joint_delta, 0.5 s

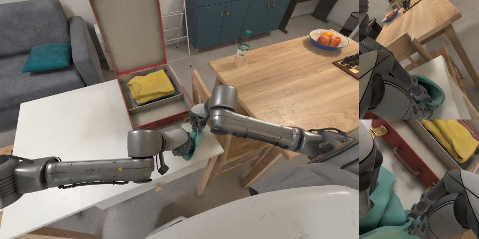R joints 8 51 -34 135 29 -83 42, 454 -269 75, -19 -5 -98, 95 24 -20, 0, tips 17 43 135, 27 59 136, 6 48 133, -11 51 132. L joints 55 22 -92 116 22 -48 43, 391 -169 69, 2 -12 -99, -21 97 -13, 1, tips 17 -39 135, 26 -54 136, 6 -57 135, -11 -52 132. Torso joints 773. Base. Head -24 53. Camera 122 -32 682, 54 -25 -80, -41 -91 0

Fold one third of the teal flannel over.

R504522541541546508500501t502522491i496485494m501498499r500500500 L501522542566491392598499t503474490i495514495m500506498r500500500 B500500500
